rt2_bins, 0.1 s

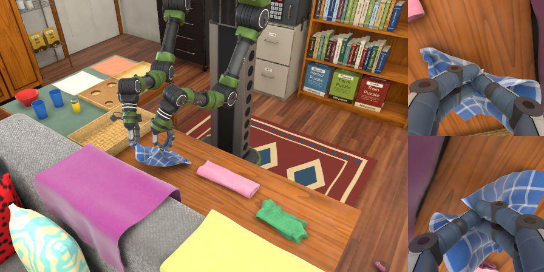R 706 20 182, 0 0 -100, -82 -57 0, 0, tips 0 -5 146, 12 7 147, -12 6 147. L 664 153 182, 0 0 -100, 93 -36 0, 0, tips 0 5 146, 12 -5 147, -12 -6 147. Base. Camera 1440 944 1065, -64 -48 -61, -59 81 -2

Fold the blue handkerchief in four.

0 129 119 144 128 129 126 255 128 128 128 128 128 128 128 128 128 130 130 143 128 125 127 255 128 128 128 128 128 128 128 128 128 128 128 128
